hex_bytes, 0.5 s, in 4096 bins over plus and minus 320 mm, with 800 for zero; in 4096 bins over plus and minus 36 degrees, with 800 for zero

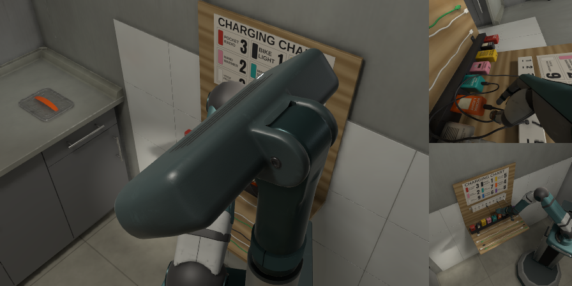R 135 988 1007, 56 76 33, -39 -10 91, 8, tips 15 30 124, 15 63 125, 7 43 74. Base. Camera 1989, 0 67 74, 100 0 0

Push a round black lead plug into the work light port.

8037F680E80C7FA805FF28018277FD8057D97FE800800800800800800
